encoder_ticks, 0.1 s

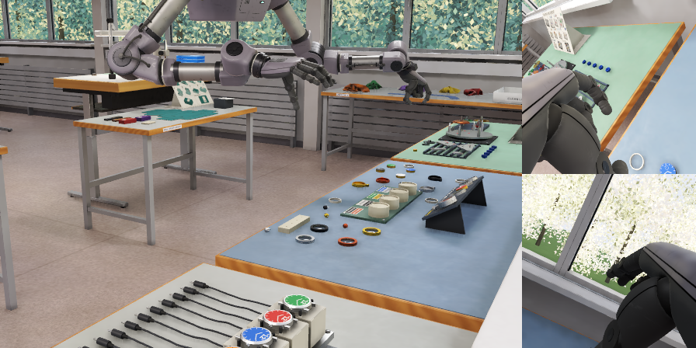R joints -42 22 135 -25 -22 55, 363 -300 397, 61 13 -78, 79 -16 59, 96, tips 15 -12 123, 26 105 124, 5 106 125, -16 106 122, -40 102 103. L joints 16 32 75 2 -68 51, 519 592 276, 0 0 -100, -58 -81 0, 35, tips 15 -12 113, 24 -81 114, 5 -43 75, -11 -40 66, -27 -37 60. Torso joints 754. Base. Camera 788 -1740 563, -35 90 -24, 93 37 1
1570,2302,3584,1765,1797,2676,96,15,-12,123,26,105,124,5,106,125,-16,106,122,-40,102,103,2231,2407,2897,2073,1275,2630,35,15,-12,113,24,-81,114,5,-43,75,-11,-40,66,-27,-37,60,754,0,0,2048

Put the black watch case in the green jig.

1570,2302,3584,1764,1796,2677,96,15,-12,123,26,105,124,5,106,125,-16,106,122,-40,102,103,2230,2407,2898,2074,1277,2631,35,15,-12,113,24,-81,115,5,-43,75,-11,-40,66,-27,-37,60,754,-8,12,2006
